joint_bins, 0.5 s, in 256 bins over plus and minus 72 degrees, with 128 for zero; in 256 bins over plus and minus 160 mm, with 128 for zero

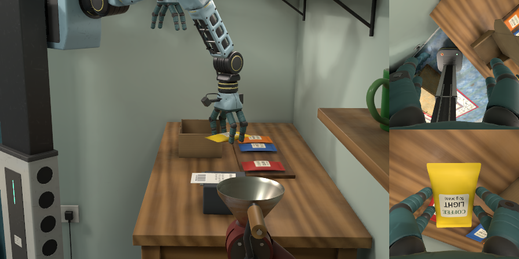R joints 7 109 -61 104 -78 34 100, 256 -552 122, 1 -1 -100, 24 97 -1, 69, tips 19 -42 131, 19 42 132, -19 42 132, -19 -42 132. L joints 104 -2 -86 65 -78 99 -21, 470 -75 421, 0 0 -100, 0 -100 0, 112, tips 19 66 131, 19 -66 131, -19 -66 131, -19 66 131. Torso joints 893. Base. Camera -913 -1518 524, 70 67 -25, 69 -73 0

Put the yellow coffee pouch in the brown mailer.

120 133 137 160 83 128 152 122 128 128 128 128 128 128 128 128 128 128 128 128 128 128 128 127 128 128 128 255 128 128 128 128 128 128 128 128 128 128 128 128 128 128 128 128
